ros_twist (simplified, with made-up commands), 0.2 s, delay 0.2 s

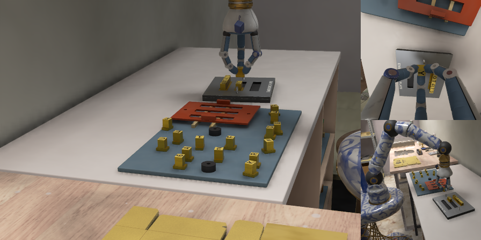R 487 -172 82, 0 1 -100, 95 -32 0, 11, tips 0 -14 146, 13 8 146, -10 6 145. Base. Camera 165 1185 395, 32 -90 -31, -94 -33 -3

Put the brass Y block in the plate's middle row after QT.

twist: {linear: {x: 0.018, y: -0.065, z: -0.047}, angular: {x: 0.03, y: -0.01, z: -0.08}}
gripper: {position: 0.000}
thumb: {thumb_x: 0.000, thumb_y: 0.000, thumb_z: 0.000}
index: {index_x: 0.005, index_y: -0.007, index_z: -0.001}
middle: {middle_x: -0.007, middle_y: -0.005, middle_z: -0.002}
cmd_vel: {linear: {x: 0.000, y: 0.000}, angular: {z: 0.00}}
